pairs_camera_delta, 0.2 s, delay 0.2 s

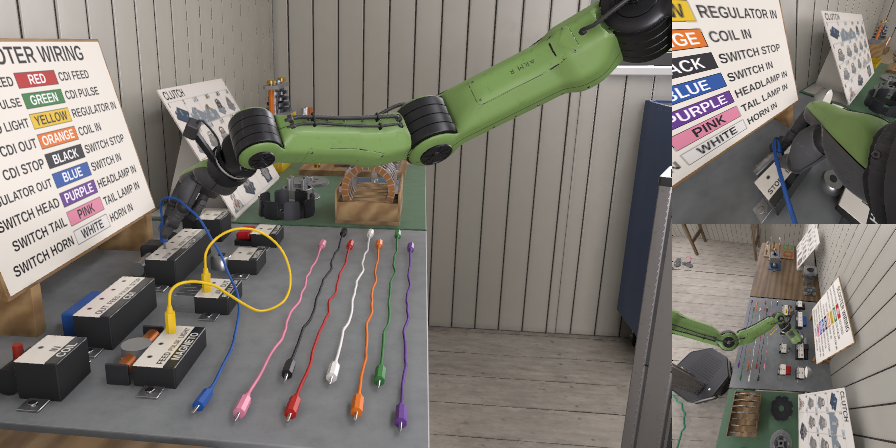R -266 5 984, -55 83 6, -32 -28 91, 0, tips 14 36 124, 16 58 126, 7 44 65, -10 42 58. Base. Camera 358, 0 -96 -28

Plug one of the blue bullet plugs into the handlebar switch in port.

position x=+0 y=+1 z=+0 rotation rx=+0.1 ry=+0.1 rz=+0.0 grip=-1 thumb thumb_x=+2 thumb_y=+10 thumb_z=-3 index index_x=+1 index_y=-9 index_z=-3 middle middle_x=+0 middle_y=+0 middle_z=-1 ring ring_x=+0 ring_y=+0 ring_z=+0 | base forward=+0 left=+0 turn_left=+0.0
